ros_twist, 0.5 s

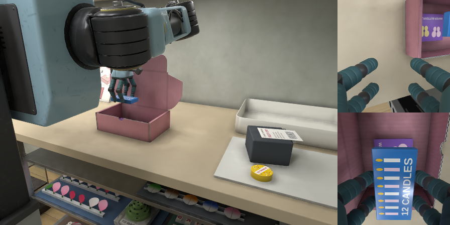R 446 52 978, 0 0 -100, -100 2 0, 44, tips 19 -29 131, 19 31 131, -19 30 131, -19 -30 131. L 379 237 1025, 12 -34 -93, -6 -94 34, 39, tips 19 28 131, 19 -27 131, -19 -28 131, -19 28 131. Base. Camera -280 -493 1223, 85 40 -33, 43 -90 1

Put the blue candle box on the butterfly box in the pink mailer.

right_twist: {linear: {x: 0.001, y: 0.000, z: -0.134}, angular: {x: 0.00, y: 0.00, z: 0.00}}
right_gripper: {position: 0.029}
right_thumb: {thumb_x: 0.000, thumb_y: 0.000, thumb_z: 0.000}
right_index: {index_x: 0.000, index_y: 0.000, index_z: 0.000}
right_middle: {middle_x: 0.000, middle_y: 0.000, middle_z: 0.000}
right_ring: {ring_x: 0.000, ring_y: 0.000, ring_z: 0.000}
left_twist: {linear: {x: 0.000, y: 0.000, z: 0.000}, angular: {x: 0.00, y: 0.00, z: 0.00}}
left_gripper: {position: 0.039}
left_thumb: {thumb_x: 0.000, thumb_y: 0.000, thumb_z: 0.000}
left_index: {index_x: 0.000, index_y: 0.000, index_z: 0.000}
left_middle: {middle_x: 0.000, middle_y: 0.000, middle_z: 0.000}
left_ring: {ring_x: 0.000, ring_y: 0.000, ring_z: 0.000}
cmd_vel: {linear: {x: 0.000, y: 0.000}, angular: {z: 0.000}}
